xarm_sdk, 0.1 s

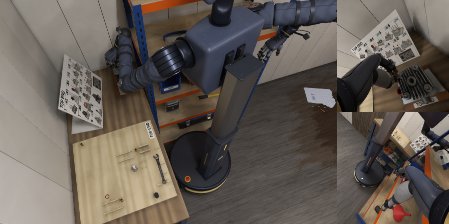R 17 -466 242, 0 0 -100, 13 99 0, 96, tips 15 -12 123, 21 106 124, 4 106 125, -13 107 122, -28 104 102. L 579 285 210, 0 1 -100, -25 -97 -1, 4, tips 16 -36 123, 24 -55 125, 6 -53 125, -10 -43 56, -22 -42 51. Base. Camera -428 561 1135, 46 -30 -83, -59 -81 -4
right.set_servo_cartesian([17.1, -466.3, 241.5, 179.8, -0.1, 172.4])
right.set_gripper_position(850)
right.move_thumb(15.0, -12.0, 123.1)
right.move_index(21.1, 105.7, 124.2)
right.move_middle(4.0, 106.2, 125.3)
right.move_ring(-12.5, 106.7, 121.6)
right.move_little(-28.1, 104.4, 102.2)
left.set_servo_cartesian([579.2, 285.3, 210.4, -179.5, 0.0, -14.7])
left.set_gripper_position(32)
left.move_thumb(15.9, -35.8, 123.3)
left.move_index(23.6, -55.4, 125.4)
left.move_middle(6.1, -53.4, 125.0)
left.move_ring(-10.1, -43.2, 55.8)
left.move_little(-22.1, -41.8, 50.6)
base.move(0.0, 0.0, 0.0)

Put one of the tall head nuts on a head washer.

right.set_servo_cartesian([17.0, -466.0, 241.7, 179.8, -0.1, 172.4])
right.move_thumb(14.9, -11.9, 123.1)
right.move_index(21.1, 105.6, 124.3)
right.move_middle(3.9, 106.2, 125.3)
right.move_ring(-12.6, 106.7, 121.6)
left.set_servo_cartesian([580.0, 285.9, 208.3, -179.6, 0.0, -14.7])
left.set_gripper_position(0)
left.move_thumb(14.8, -49.7, 118.4)
left.move_index(21.6, -47.1, 122.3)
left.move_middle(6.0, -45.9, 120.9)
left.move_ring(-10.4, -42.6, 56.1)
left.move_little(-21.6, -41.8, 50.9)
base.move(0.0, 0.2, 0.0)
